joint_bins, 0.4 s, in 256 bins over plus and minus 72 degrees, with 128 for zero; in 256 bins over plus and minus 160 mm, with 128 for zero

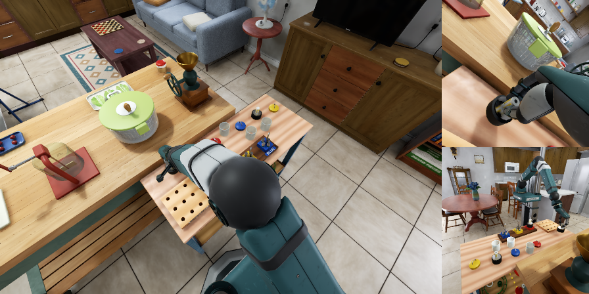R joints -88 47 93 0 0, 63 652 100, 0 5 -100, 3 100 5, 9, tips 16 34 124, 24 58 126, 7 57 125. Torso joints 726. Base. Head 50 57. Camera -15 227 805, 35 42 -84, 77 -64 0

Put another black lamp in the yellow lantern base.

143 109 147 128 128 0 128 128 128 128 128 128 128 128 128 128 128 128 128 128 128
